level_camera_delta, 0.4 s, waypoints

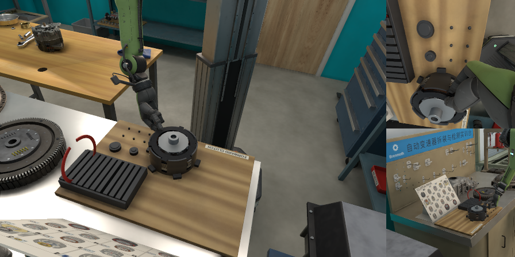R -70 524 582, 61 23 -76, -11 97 20, 0, tips 15 39 123, 17 56 126, 6 45 63, -10 43 55. Base. Camera 617, 5 66 75, 100 -7 0

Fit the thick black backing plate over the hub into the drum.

R485495516500497498502t500496500i500502499m500500500r500500500 B500500500
